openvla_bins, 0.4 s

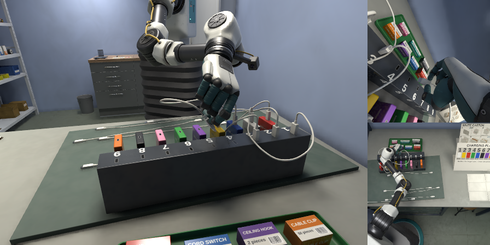R 46 1 438, -44 88 16, 27 30 -92, 4, tips 18 33 107, 19 59 108, 7 45 63, -10 43 56, -22 42 51. Base. Camera 347, -2 -92 -39

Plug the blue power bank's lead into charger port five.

129 135 130 128 128 128 0 128 128 128 128 128 128 128 128 128 128 128 128 128 128 128 128 128 128
